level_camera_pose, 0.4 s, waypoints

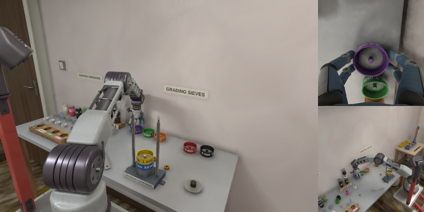R -140 571 1173, 0 100 0, 56 0 83, 74, tips 19 -44 147, 18 45 146, -18 45 146, -18 -45 147. Base. Camera 599, 1 32 95, 100 -3 0
R465643543500600500556500583074t500500500i500500500m500500500r500500500 B500500500

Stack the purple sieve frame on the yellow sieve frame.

R465641543500600500556500583045t500516498i500477497m500478497r500522497
